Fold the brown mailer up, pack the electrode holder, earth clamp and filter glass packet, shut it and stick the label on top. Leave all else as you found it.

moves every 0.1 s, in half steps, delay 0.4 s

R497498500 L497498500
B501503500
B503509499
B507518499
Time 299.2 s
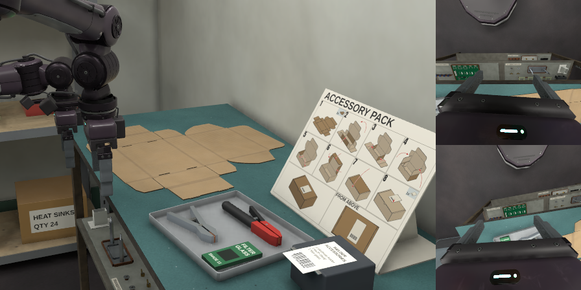C520 R445617511500600500468500595110e423519447 L405642602500600500468500595110e320593573

B511527499
B514536498
B516543497
B518549497
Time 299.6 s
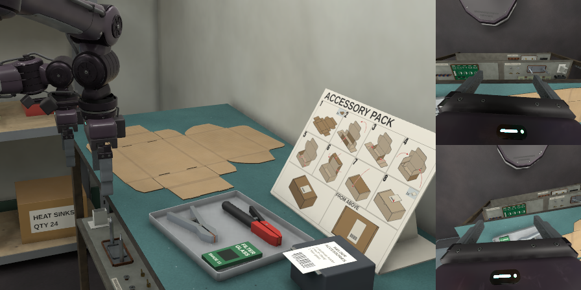C520 R445617513500600500468500595110e423519448 L405642604500600500469500595110e320593575

B520554497
B522557497
B523560497
B523562497
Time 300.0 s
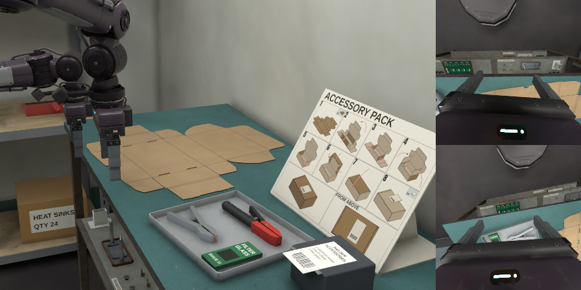C520 R446617531500600500469500595110e424519465 L407642622500600500469500595110e321593591

L499500501 B524562496
B523560496
B522558497
B521554497
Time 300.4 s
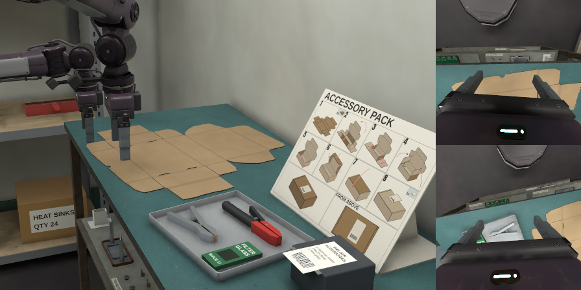C520 R447617557500600500470500595110e424519490 L409642649500600500470500595110e323593618

B519549497
B516543497
B513536498
B511528499
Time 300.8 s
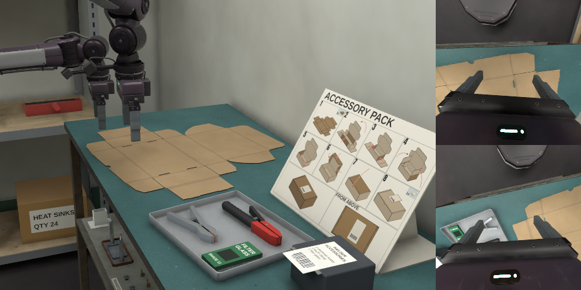C520 R449617585500600500471500596110e425519518 L412642677500600500471500596110e325593647

B508520499
B504511499
hold
hold
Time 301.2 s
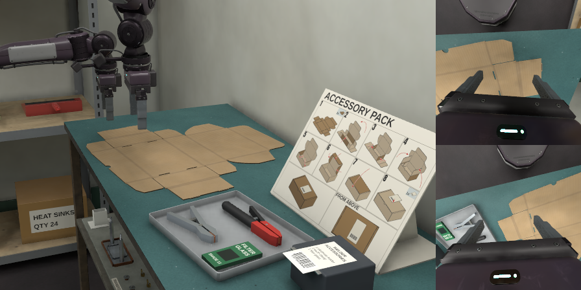C520 R450617604500600500472500596110e426519538 L414643696500600500472500596110e327593668

hold
hold
hold
hold
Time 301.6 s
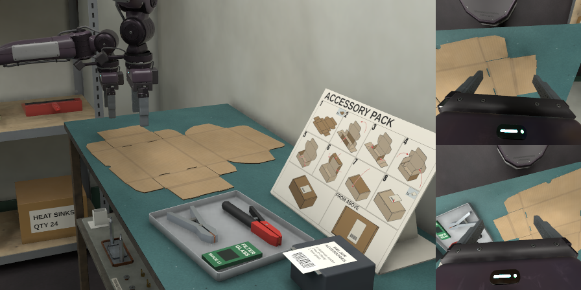C520 R450617608500600500472500596110e426519544 L414642700500600500472500596110e328593674

hold
hold
hold
hold
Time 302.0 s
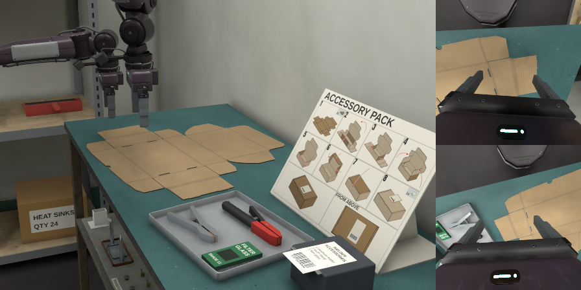C520 R450617607500600500472500596110e427519544 L414642700500600500472500596110e328593674

R542496517508486488460
R586492537518474475460
R599492541519470471460
R600492539520468470500e502498504
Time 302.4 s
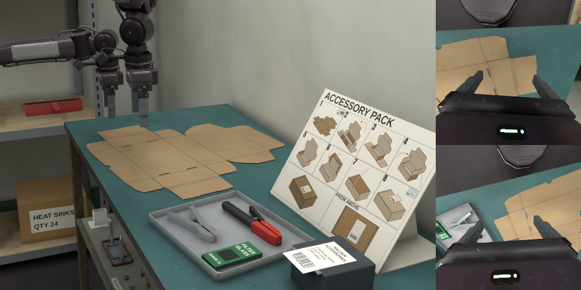C520 R450617607500600500472500596110e427519544 L414642700500600500472500596110e328593674

R599492541520468470500
R599490541520470470460
R599490541522470471460
R600490542523468470460e506516522
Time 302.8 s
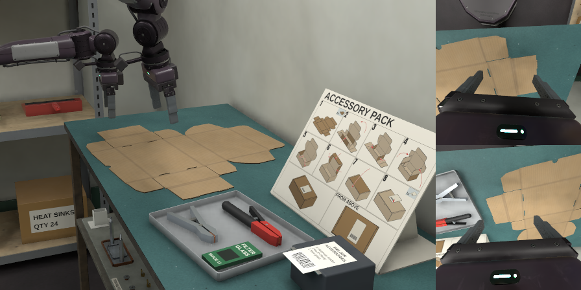C520 R468616614516598513454496589105e427519544 L414642700500600500472500596110e328593674

R599490541522468468460e508522529
R592492537519472471460e507530537
R553494522512482481460
R516494509504494493467
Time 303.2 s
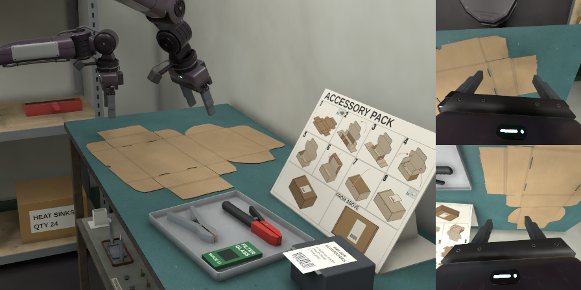C520 R491615623531589533433495574069e427521545 L414642700500600500472500596110e328593674

hold
R494496500501500499500
hold
R497500500
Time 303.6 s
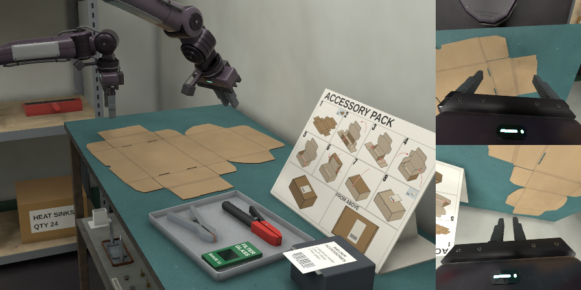C520 R508614629538579548421500561011e428525551 L414642700500600500472500596110e328593674

hold
hold
hold
R493496502
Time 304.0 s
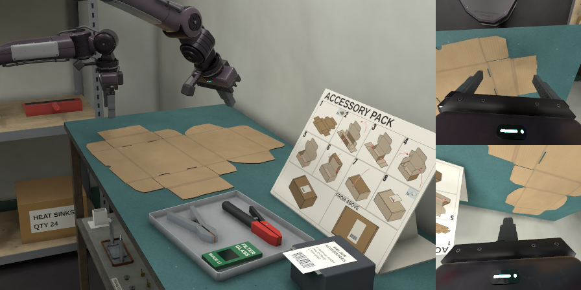C520 R507613629538579549421500562000e428525551 L414642700500600500472500596110e328593674

hold
R497498500
hold
hold
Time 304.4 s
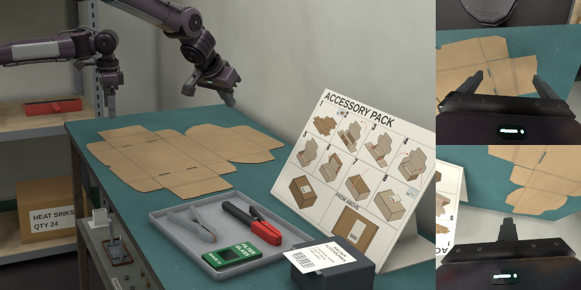C520 R507614629538579549421500562000e428525551 L414642700500600500472500596110e328593674

L501498501
L511492502503500497500
L530480506507502490500
L553466508511502483500
L575452508515504475500
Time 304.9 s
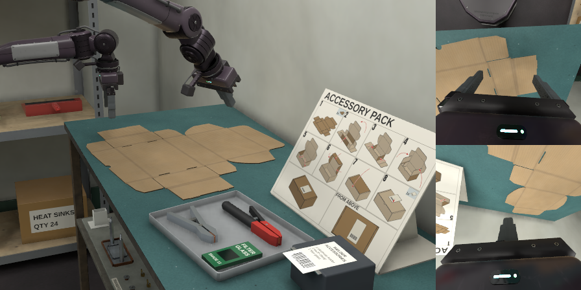C520 R507614630538579549421500562000e428525551 L414642700500600500472500596110e328593674

L591438506519504471500
L599426503519506465500
L605416494520508461500
L604410486520510458500e546476579
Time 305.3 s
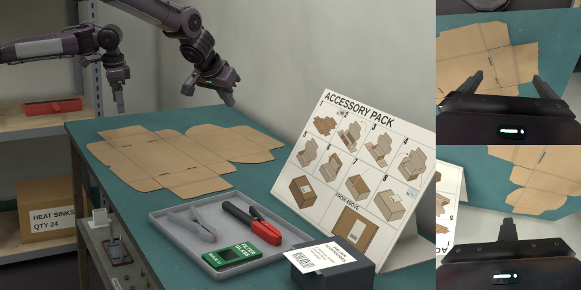C520 R507613630538579549421500562000e428525551 L424637701509599506473496596110e330593678

L597410479516514457500e548466586
L586416473513516460500e545456586
L571426471510516463500e541446588
L554442474507518466500e532438588
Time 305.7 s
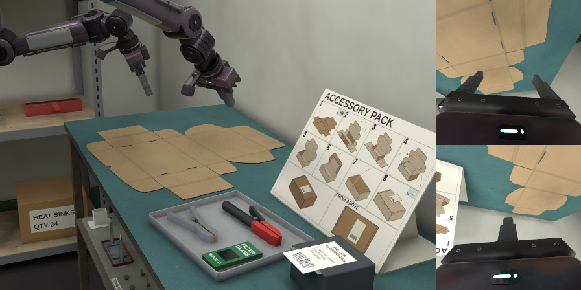C520 R507614630538579549421500562000e428525551 L447620700536591520476488596110e337590691

L535462483505518474500e527432586
L515482495501516482500e519426581
L500498511498514490500e509422575
L485514530494510497500e501422566
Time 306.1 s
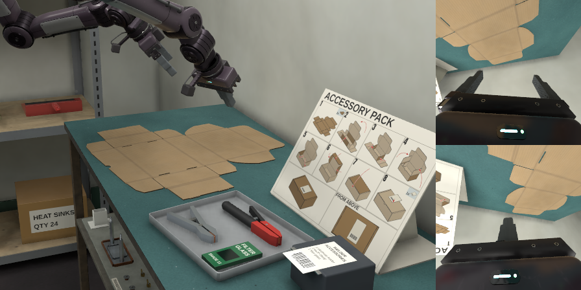C520 R507614630538579549421500562000e428525551 L465603694563574522483485597110e347581710

L473524549493504502500e492422561
L461530562492500506500e486426553
L455530571490496510500e481432543
L448530572489492512500e480440533
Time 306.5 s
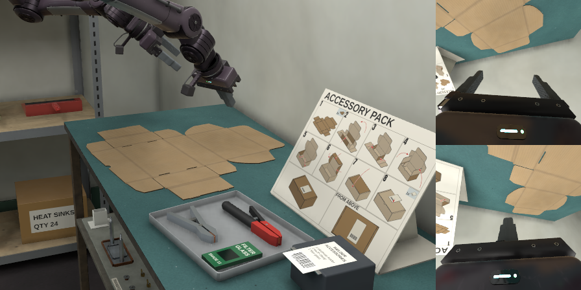C520 R507613630538579549421500562000e428525550 L468600695574566515492486599110e350565728

L448528569489488512500e480446527
L448524564489488512500e479460519
L454518555490488510500e482470513
L460514542492490509500e490476507
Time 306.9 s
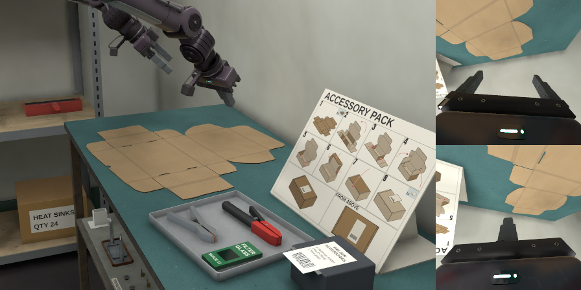C520 R507613630538579549421500562000e428525550 L460607709570571512491492599110e346548741

L474508528495492506500e496484504
L483504515
L492502503500498503500
hold
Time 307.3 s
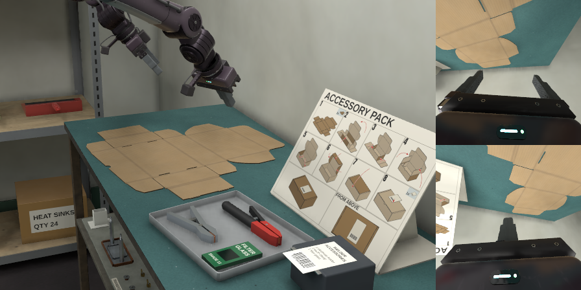C520 R507613630538579549421500562000e428525550 L450613723563577513482499598110e340538747

L500496497
hold
hold
hold
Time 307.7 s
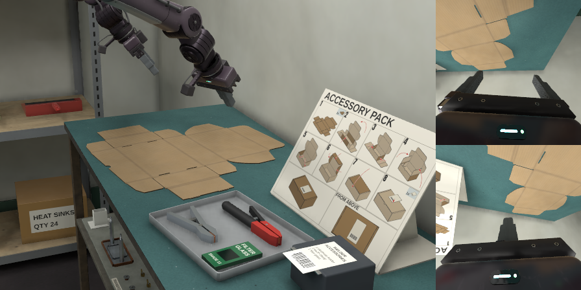C520 R507613630538579549421500562000e428525551 L447614726560579513479500598110e338535748

L497496497
hold
hold
L497498497
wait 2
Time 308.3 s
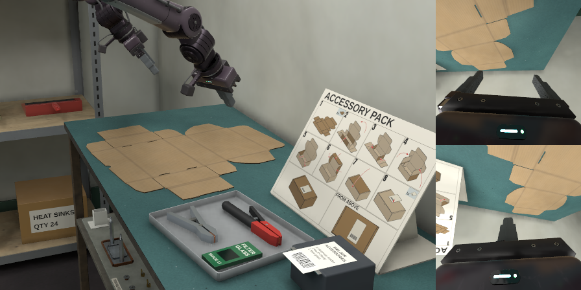C520 R507613630538579549421500562000e428525551 L447614726560579513479500598110e338535748

R497502497 L499502499
R497512497e502516510 L499512499e506514500
R497524500e502530510 L497524497e504530498
R499536499e503540511 L499536499e504538498
R499544499e502544513 L499544499e507540498
R497542497e502544510 L499542499e507540498
R496536499e502542510 L499536499e504540498
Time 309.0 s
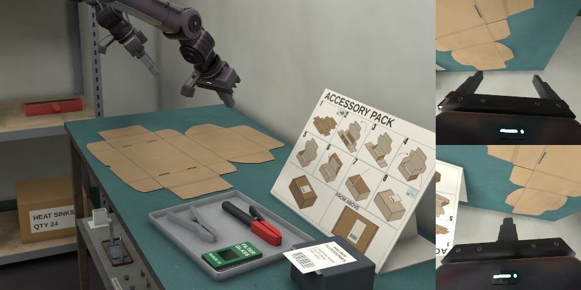C520 R507614630538579549421500562000e428526551 L447614726560579513479500598110e338536748

R497528497e502536510 L497530497e504536498
R497524497e502532510 L496524499e506530500
R499526499500500500500e503534508 L497526500e506532500
R499536499e502542510 L499536499e506540500
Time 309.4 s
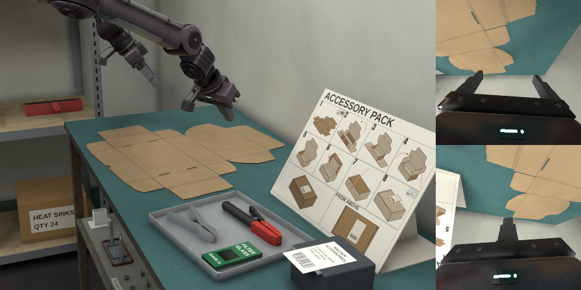C520 R507624630538579549421500562000e428535551 L447624726560579513479500598110e338545748

R499542499e502546510 L499542499e507544498
R497540500e502546507 L499540499e504544498
R496538499e502544507 L499538499e504544498
R497534497e502542507 L497534497e504540498
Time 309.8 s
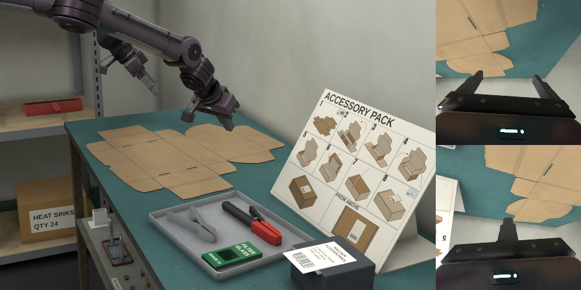C520 R507631630538579549421500562000e428542551 L447631726560579513479500598110e338552748

R497532497e502540507 L497532497e506538500
R497524497e502534504 L499524499e504536501
R499512499 L499512499e506522500
Le503508500
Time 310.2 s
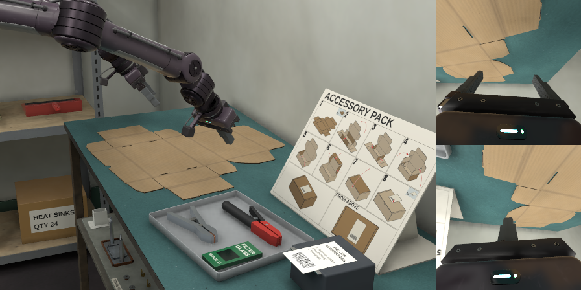C520 R507641630538579549421500561000e428552551 L447641726560579513479500598110e338561748

hold
hold
hold
R499508499 L500506497500500500460
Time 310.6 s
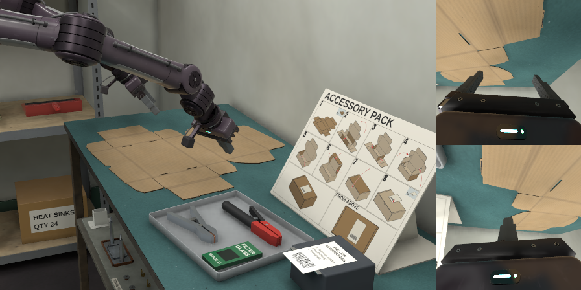C520 R507646630538579548421500562000e428558551 L447646726560579513479500598110e338568748

R499514499 L499514499500500500460
R499516499 L500518500500500500460
R497516497 L499518499
R497518497 L499516499
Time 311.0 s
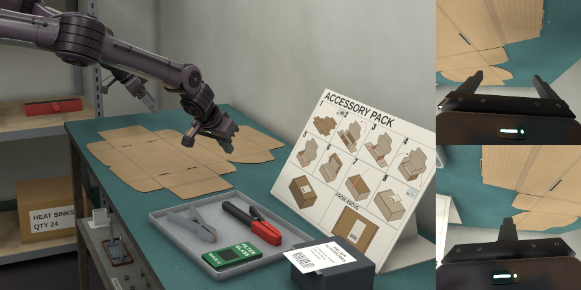C520 R507646630538579549421500562000e428558551 L447646726560579513479500598110e338568748

R500516497 L499516499501500499460
R499516499 L499516499501500499460
R497516497 L497516500500500500460
R499516499 L497516500500500500460
